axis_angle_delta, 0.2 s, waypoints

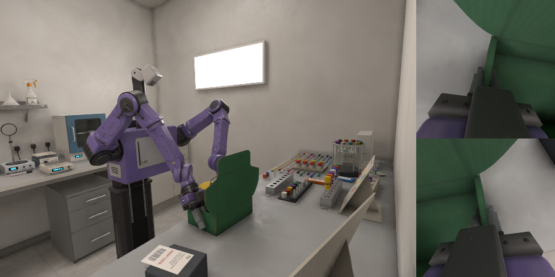R 524 -93 825, 55 -9 -83, -8 -100 5, 15. L 540 134 824, 55 1 -83, -6 -100 -5, 16. Base. Camera 1050 -681 1262, -63 76 -14, 77 64 -4

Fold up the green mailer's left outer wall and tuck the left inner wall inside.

right position: 0.3 0.1 -0.5; rotation: -0.51 -0.82 0.25 1.4; gripper: 1.1
left position: 0.3 0.0 -1.6; rotation: 0.33 -0.93 -0.18 1.9; gripper: 1.3
base: 0.0 0.0 0.0
